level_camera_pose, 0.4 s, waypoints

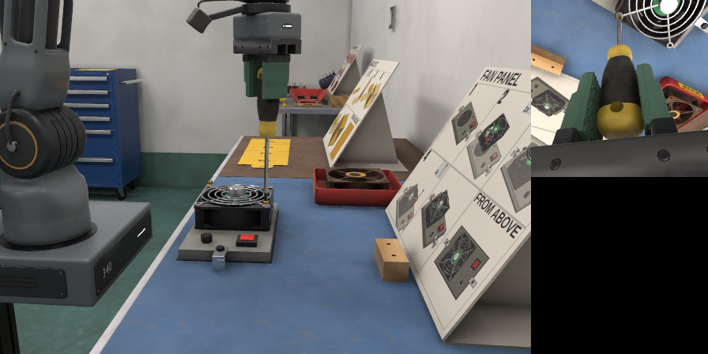R 1 54 723, 1 100 1, -59 0 81, 31. Base. Camera 288, 0 25 97, 100 -1 0
R500513431501600501441500581031 B500500500

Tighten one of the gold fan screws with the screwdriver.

R500513431500600501437500578022
